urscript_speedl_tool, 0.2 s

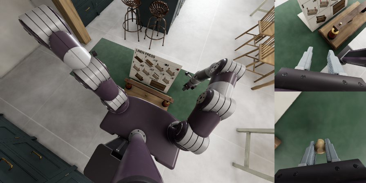R 450 792 337, 1 100 0, 84 -1 54, 28. L -249 588 399, 56 82 13, 22 0 -98, 42. Base. Camera 860, 0 93 36, 100 0 0

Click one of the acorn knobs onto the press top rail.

speedl(in_tool([-0.003, -0.058, -0.211, 0.00, 0.00, 0.00]), a=5) # right
rq_move(254) # right
speedl(in_tool([0.000, 0.000, 0.000, 0.00, 0.00, 0.00]), a=5) # left
rq_move(140) # left
set_base([0.000, 0.000, 0.00])
